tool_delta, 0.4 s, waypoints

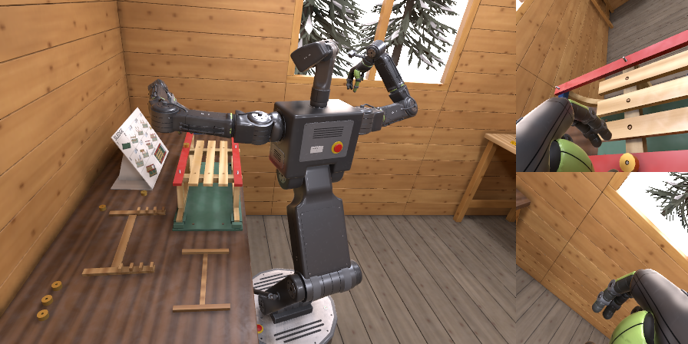R 494 352 1556, 0 100 0, -19 0 98, 34, tips 15 22 125, 24 71 126, 6 72 126, -10 40 66, -22 39 60. L -291 552 1342, -1 100 1, -86 0 -52, 33, tips 15 -23 124, 24 -71 126, 6 -71 126, -10 -40 66, -21 -39 59. Base. Camera 831, 4 48 87, 100 -7 0

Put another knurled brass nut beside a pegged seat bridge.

R500500500501500500501t500500500i500500500m500500500r500500500l500500499 L500500487500500500499t499500499i500500500m499500499r500500499l500500500 B500500499
